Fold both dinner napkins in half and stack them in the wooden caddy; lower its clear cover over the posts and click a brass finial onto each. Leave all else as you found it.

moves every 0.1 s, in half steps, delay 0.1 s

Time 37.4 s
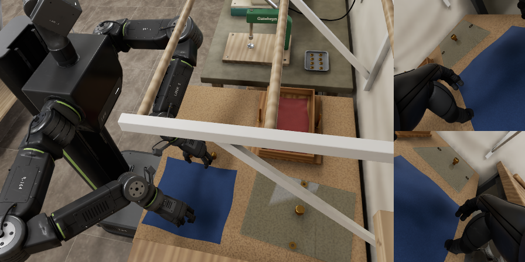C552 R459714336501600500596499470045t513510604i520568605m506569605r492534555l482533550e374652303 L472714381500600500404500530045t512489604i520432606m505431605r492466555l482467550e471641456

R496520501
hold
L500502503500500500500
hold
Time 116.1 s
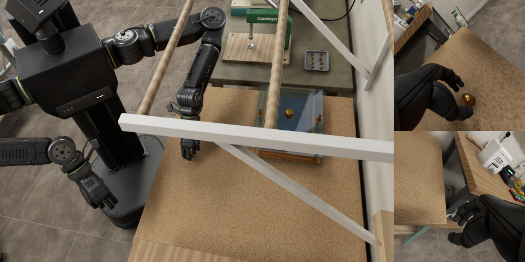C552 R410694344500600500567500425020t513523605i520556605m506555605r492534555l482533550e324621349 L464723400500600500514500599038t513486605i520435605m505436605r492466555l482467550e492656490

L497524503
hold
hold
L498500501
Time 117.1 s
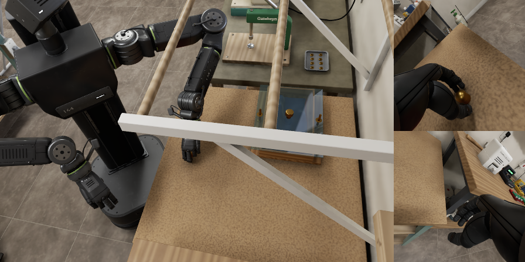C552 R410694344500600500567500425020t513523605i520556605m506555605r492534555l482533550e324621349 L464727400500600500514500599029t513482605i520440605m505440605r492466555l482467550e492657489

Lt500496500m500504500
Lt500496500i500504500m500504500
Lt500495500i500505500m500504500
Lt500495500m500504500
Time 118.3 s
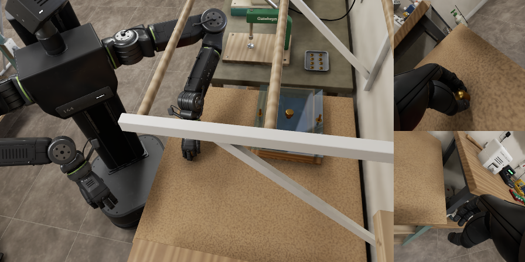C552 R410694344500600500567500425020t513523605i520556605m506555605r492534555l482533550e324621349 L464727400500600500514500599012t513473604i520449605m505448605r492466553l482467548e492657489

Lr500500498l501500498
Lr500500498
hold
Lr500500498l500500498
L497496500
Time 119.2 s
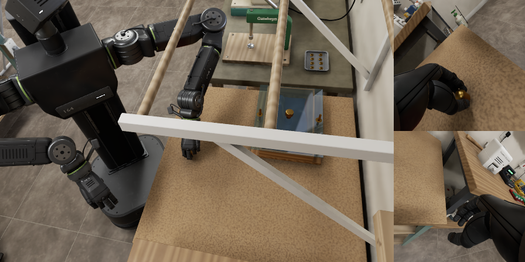C552 R410694344500600500567500425020t513523605i520556605m506555605r492534555l482533550e324621349 L464723400500600500514500599012t513473605i521449606m505448605r492466549l482466544e492656491

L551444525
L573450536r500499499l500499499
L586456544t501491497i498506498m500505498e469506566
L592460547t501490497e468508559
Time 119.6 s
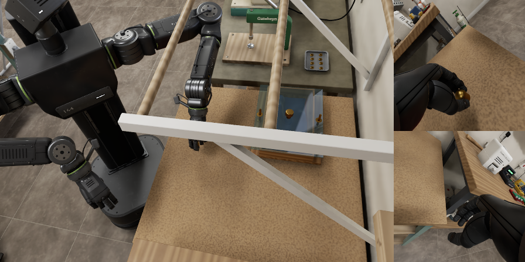C552 R410694344500600500567500425020t513523605i520556605m506555605r492534555l482533550e324621349 L474715405500600500514500599012t513473605i520449606m505448605r492465548l482465543e488656500

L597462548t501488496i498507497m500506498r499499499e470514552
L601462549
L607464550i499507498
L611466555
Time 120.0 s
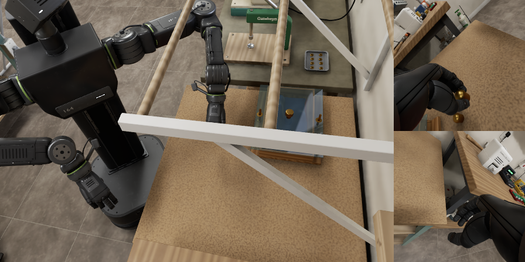C552 R410694344500600500567500425020t513523605i520556605m506555605r492534555l482533550e324621349 L491709413499600500514500599011t513473604i520449605m505449605r491464547l482465543e483658508

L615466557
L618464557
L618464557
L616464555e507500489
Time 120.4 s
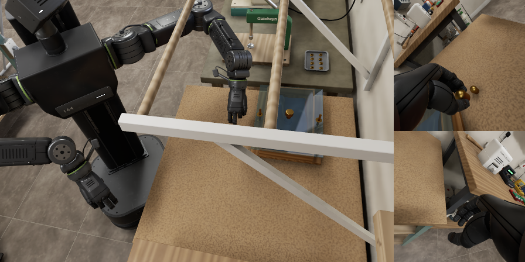C552 R410694344500600500567500425020t513523605i520556605m506555605r492534555l482533550e324621349 L510704422499600500514500599011t513473604i520449606m505449605r491464547l482465543e481658511

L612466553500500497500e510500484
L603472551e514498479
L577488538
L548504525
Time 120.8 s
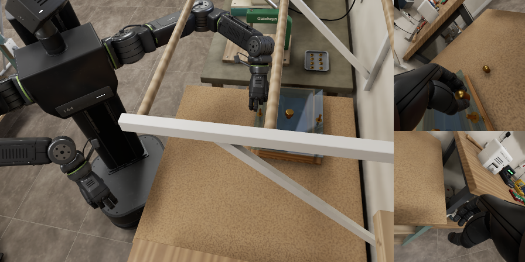C552 R410694344500600500567500425020t513523605i520556605m506555605r492534555l482533550e324621349 L525699430499600499514501599011t513473604i520449606m505449605r491464547l482465543e483658509

L523510512
hold
Lt501493498i499505498m499504498
hold
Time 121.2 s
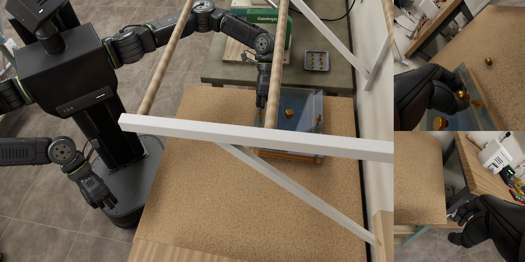C552 R410694344500600500567500425020t513523605i520556605m506555605r492534555l482533550e324621349 L530701432500600500514500599011t513473604i520449606m505449605r491464547l482465543e484657507

hold
L498508501t501492498m500503499
L498516501
L500522503
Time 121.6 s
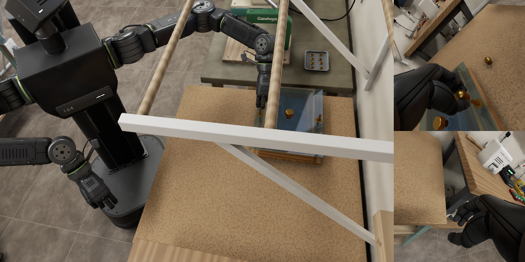C552 R410694344500600500567500425020t513523605i520556605m506555605r492534555l482533550e324621349 L530702432500600500514500599012t513473605i520449605m505449605r491464547l482465543e484657507

L498522501
L497520503
L497518503
L497518503
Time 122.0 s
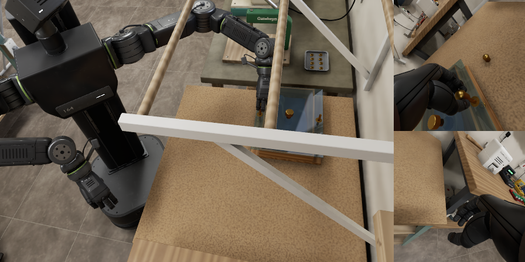C552 R410694344500600500567500425020t513523605i520556605m506555605r492534555l482533550e324621349 L530705432500600500514500599012t513473605i520449605m505449605r491464547l482465543e484657507

L498516501t500491498
Lt500491497
L497504500m500504498
Lt500491497
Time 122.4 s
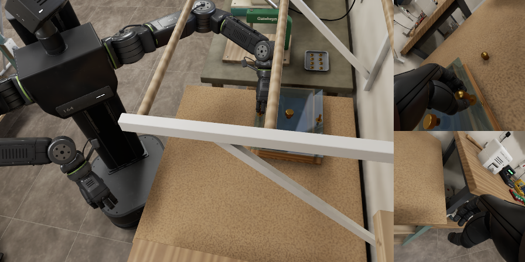C552 R410694344500600500567500425020t513523605i520556605m506555605r492534555l482533550e324621349 L530708433500600500514500599011t513473604i520449605m505449605r491464547l482465543e484657507

Li499506498
Lt500490497
hold
L498498501t500495499i499503499m500502499
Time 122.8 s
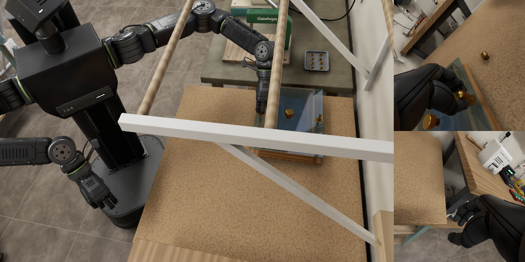C552 R410694344500600500567500425020t513523605i520556605m506555605r492534555l482533550e324621349 L530708433500600500514500599011t513473604i520449605m505449605r491464547l482465543e484657507

Lt501500500i500499500m500501500
Lt500501500m500499500
Lt500502500i500498500m500498500
Lt500502500i500498500m500497500
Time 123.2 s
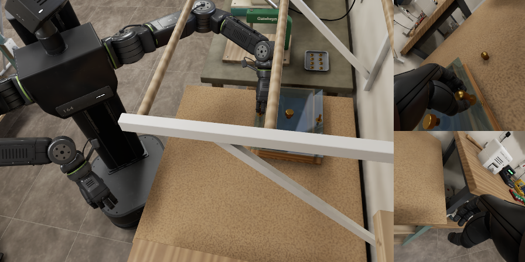C552 R410694344500600500567500425020t513523605i520556605m506555605r492534555l482533550e324621349 L530708433500600500514500599015t513475605i520447605m505447605r491464547l482465543e484657507

Lt500503500i500497500m500497500
Lt500505500i500494500m500495500r500502502l500500501
Lm500495500r501503503l501502503
Lt500503500r500501505l501502504
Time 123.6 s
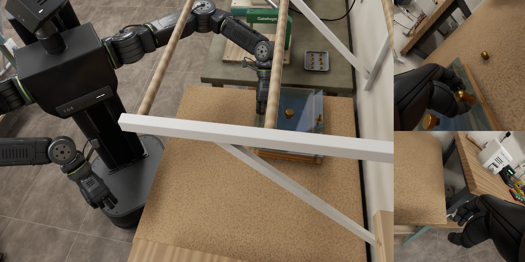C552 R410694344500600500567500425020t513523605i520556605m506555605r492534555l482533550e324621349 L530708433500600500514500599025t513479605i520442605m505442605r491466549l482466544e484657507

Lr500500503l500501502
Lt500501500m501499500r500500502l500500501
Lr500500502l500500501
L497492500
L497478500r500500502l500500501
L497466500r500500502l500500501
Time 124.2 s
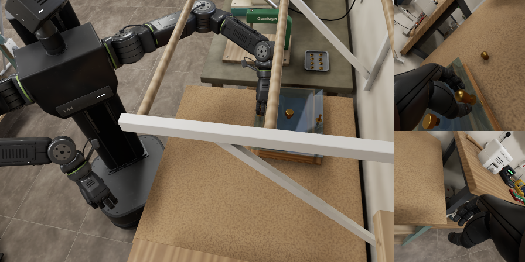C552 R410694344500600500567500425020t513523605i520556605m506555605r492534555l482533550e324621349 L530708432500600500514500599028t513481605i520441605m506440605r492466553l482467548e484657507

L496458501l500500501
L497462503l500500501
Lr500500501l501500501
L498488501500502500500
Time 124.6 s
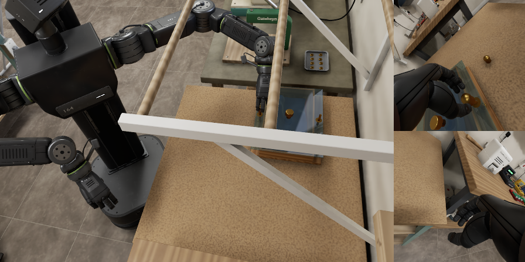C552 R410694344500600500567500425020t513523605i520556605m506555605r492534555l482533550e324621349 L530703432500600500514500599028t513481605i520441605m506440605r492466555l482467549e484657507

Ll501500501
Ll500500501
hold
Lt500497500i500502500m500502500
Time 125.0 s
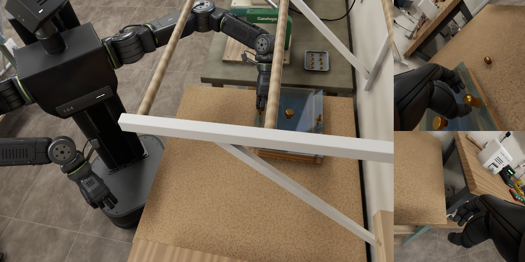C552 R410694344500600500567500425020t513523605i520556605m506555605r492534555l482533550e324621349 L530701432500600500515500599028t513481605i520441605m506440605r492466556l482467550e484657507

Lt500495500i500505500m500504500
Lt500495500m500504500
Lt500495500i500505500m500504500
Lt500496500i500505500m500504500
Lt500496500i500505500m500504500
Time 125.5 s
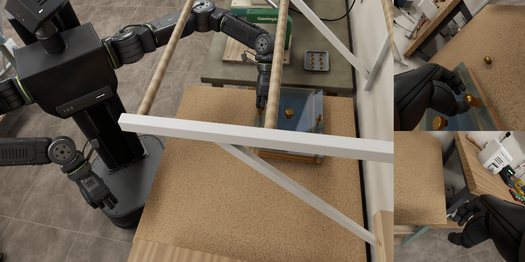C552 R410694344500600500567500425020t513523605i520556605m506555605r492534555l482533550e324621349 L530701432500600500515500599016t513475605i520446605m506445605r492466556l482467550e484657507

Lt500495500i500505500m500504500
Lm500504500
Lt500499500i500501500m499500500
Lt500494498i499503499m500503499r500500499l500500499
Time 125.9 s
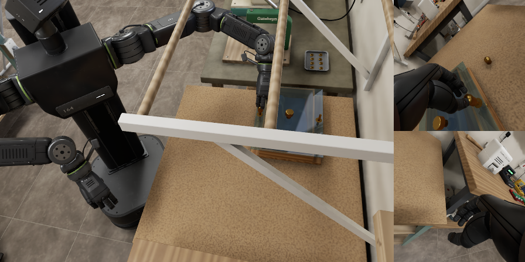C552 R410694344500600500567500425020t513523605i520556605m506555605r492534555l482533550e324621349 L530701432500600500515500599006t513470605i520452605m506450605r492466556l482467550e484657507

Lt500499500i500501500m500502500r500500499l501500500
Lt500497499i500501500m500501500
Lt500495498i499503499m500502499r500500499l500500499
Lt500501500i500499500m500501500r500500501l499500500
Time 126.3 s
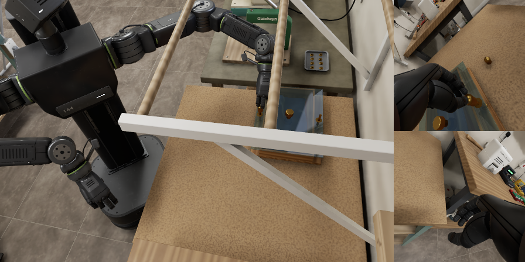C552 R410694344500600500567500425020t513523605i520556605m506555605r492534555l482533550e324621349 L530701432500600500515500599002t513467604i520453605m505451605r492466555l483467550e484657507

Lm500501501r500500501
L496506501l500500501
L496514501t500502501
L496518501
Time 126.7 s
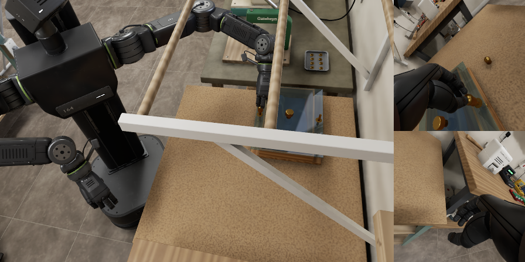C552 R410694344500600500567500425020t513523605i520556605m506555605r492534555l482533550e324621349 L530702432500600500515500599003t513468604i520452605m505452605r492466556l482467550e484657507

L498518501
L497520503
L498524504
Lm500498502
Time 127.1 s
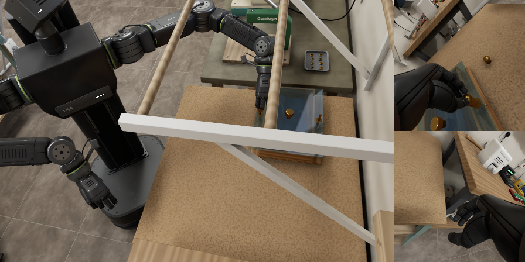C552 R409694344500600500567500425020t513523605i520556605m506555605r492534555l482533550e324621349 L530703432501600499515500599004t513470605i520452605m505454604r492466556l482467550e484657507

hold
hold
L500512503t500503500i500497500m501493503
L500504503503498503500t500510500i500491500m501486503
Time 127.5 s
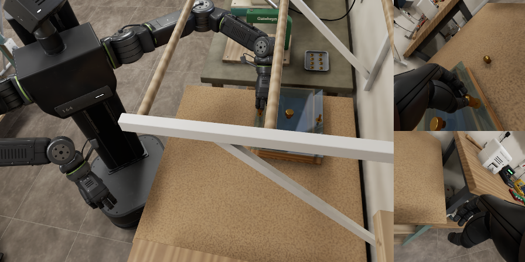C552 R409694344501600500567500425020t513523605i520556605m506555605r492534555l482533550e324621349 L530704432501600499515500599005t512470604i520452605m505453603r492466556l482467550e484657507

L500496503t501515500i500488500m501480503
L498486501t501515499m500480503
Lt500506500m500495500
Lt499500500m499503499
